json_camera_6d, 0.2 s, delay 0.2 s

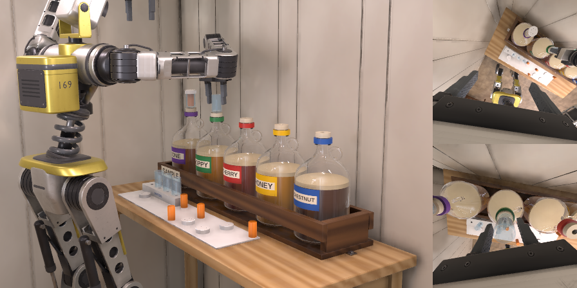R 1 -157 2063, 6 97 25, 83 9 -55, 51. L -281 -470 2113, 1 98 18, 77 11 -63, 110. Base. Camera 589, -1 -98 -18
{"right": {"position": [0.001, -0.157, 2.063], "rotation": [0.559, -0.241, 0.793, 0.827, 0.095, -0.554], "gripper": 0.051}, "left": {"position": [-0.281, -0.470, 2.113], "rotation": [0.642, -0.145, 0.753, 0.766, 0.111, -0.633], "gripper": 0.110}, "base": [0.000, 0.000, 0.000]}

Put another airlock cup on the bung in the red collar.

{"right": {"position": [-0.014, -0.193, 2.049], "rotation": [0.558, -0.241, 0.794, 0.827, 0.094, -0.554], "gripper": 0.051}, "left": {"position": [-0.281, -0.470, 2.113], "rotation": [0.642, -0.145, 0.753, 0.766, 0.111, -0.633], "gripper": 0.110}, "base": [0.000, 0.000, 0.000]}
